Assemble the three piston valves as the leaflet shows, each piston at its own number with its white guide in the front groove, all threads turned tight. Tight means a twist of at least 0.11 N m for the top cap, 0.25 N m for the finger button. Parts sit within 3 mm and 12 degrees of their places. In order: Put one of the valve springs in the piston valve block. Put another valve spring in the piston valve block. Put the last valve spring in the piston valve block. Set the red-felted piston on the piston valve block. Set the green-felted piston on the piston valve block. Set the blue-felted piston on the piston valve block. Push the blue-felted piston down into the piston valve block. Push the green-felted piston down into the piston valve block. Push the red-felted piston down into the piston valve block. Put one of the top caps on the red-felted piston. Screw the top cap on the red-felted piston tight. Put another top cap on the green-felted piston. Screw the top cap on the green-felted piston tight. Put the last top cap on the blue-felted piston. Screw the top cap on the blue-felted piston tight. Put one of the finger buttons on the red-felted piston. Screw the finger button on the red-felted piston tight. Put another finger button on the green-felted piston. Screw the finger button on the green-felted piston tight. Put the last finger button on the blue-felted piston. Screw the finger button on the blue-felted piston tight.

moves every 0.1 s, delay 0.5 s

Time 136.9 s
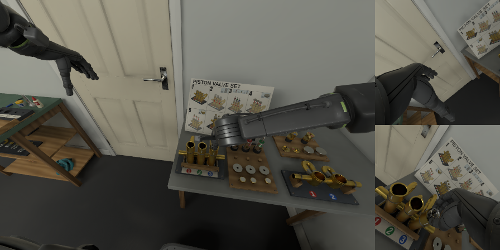C543 R526605331500600500514500599017t513525604i520555605m505553605r491536547l482535543e589528287 L423545340500600500485500401080t513510603i518411604m503410605r489410602l476412586e378533262

Rt500503500i500498500m500499500
Rt500499500i500501500m500501500
Rt500499500i500501500m500501500
Rt500498500i500502500m500502500
Rt500498500i500503500m500503500
Rt500495500i500506500m500506500r500499501l500500501
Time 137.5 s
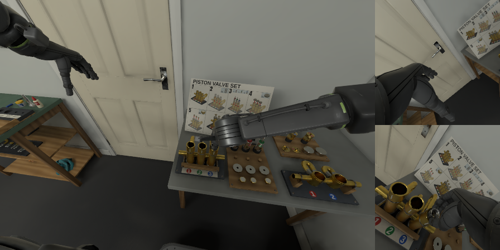C543 R526605331500600500514500599018t513524604i520555606m505554605r491536547l482535543e589528287 L423545340500600500485500401080t513510603i518411604m503410605r489410602l476412586e378533262

Rt500489500i500510500m500511500r500498503
Rm500510500r500499505l500499503
Rl501497504
Rr500500502l501498505
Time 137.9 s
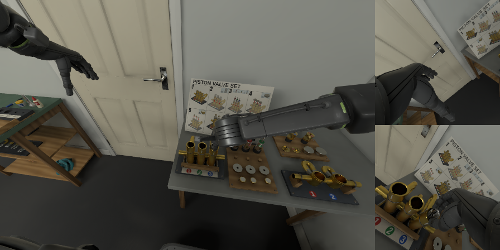C543 R526605331500600500514500599022t512522605i520557606m505556605r491536547l482535543e589528287 L423545340500600500485500401080t513510603i518411604m503410605r489410602l476412586e378533262

Rr500501503
hold
Ri499501500r500500502l500500501
R501498499r500500501l500500501
